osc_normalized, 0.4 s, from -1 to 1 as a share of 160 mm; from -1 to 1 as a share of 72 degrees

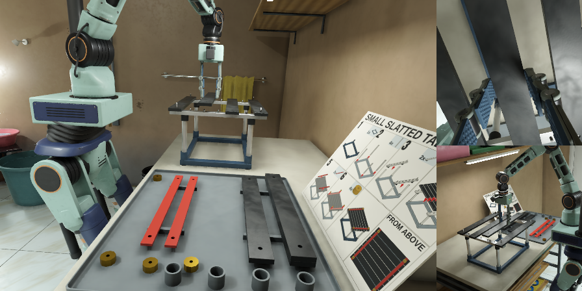R 402 213 261, 0 -1 -100, 100 -1 0, 46. Base. Camera 474 -890 362, -2 96 -28, 100 4 5

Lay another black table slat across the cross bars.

[-0.034, 0.103, -0.042, -0.004, 0.001, -0.001, 0.49, 0.000, 0.000, 0.000]
